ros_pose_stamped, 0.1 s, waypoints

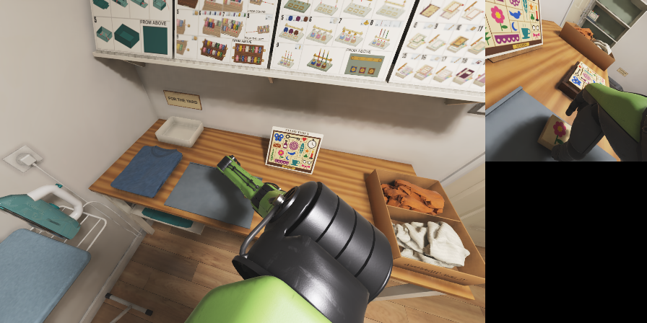R 365 -460 53, -1 -1 -100, -90 -44 2, 38, tips 15 10 124, 15 83 125, 6 44 74, -10 40 66. Base. Head -52 49. Camera 99 -61 828, 41 -52 -75, -78 -62 0
pose: {position: {x: 0.3654, y: -0.4600, z: 0.0534}, orientation: {x: 0.849, y: -0.529, z: -0.004, w: 0.008}}
gripper: {position: 0.0383}
thumb: {thumb_x: 0.0147, thumb_y: 0.0101, thumb_z: 0.1243}
index: {index_x: 0.0149, index_y: 0.0832, index_z: 0.1251}
middle: {middle_x: 0.0063, middle_y: 0.0436, middle_z: 0.0743}
ring: {ring_x: -0.0100, ring_y: 0.0401, ring_z: 0.0656}
base: {forward: 0.0000, left: 0.0000, turn_left: 0.000}
head: {pan: -0.901, tilt: 0.851}

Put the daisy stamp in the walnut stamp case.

pose: {position: {x: 0.3650, y: -0.4602, z: 0.0403}, orientation: {x: 0.850, y: -0.527, z: -0.002, w: 0.001}}
gripper: {position: 0.0375}
thumb: {thumb_x: 0.0147, thumb_y: 0.0104, thumb_z: 0.1243}
index: {index_x: 0.0150, index_y: 0.0826, index_z: 0.1251}
middle: {middle_x: 0.0063, middle_y: 0.0437, middle_z: 0.0739}
ring: {ring_x: -0.0099, ring_y: 0.0401, ring_z: 0.0652}
head: {pan: -0.898, tilt: 0.851}
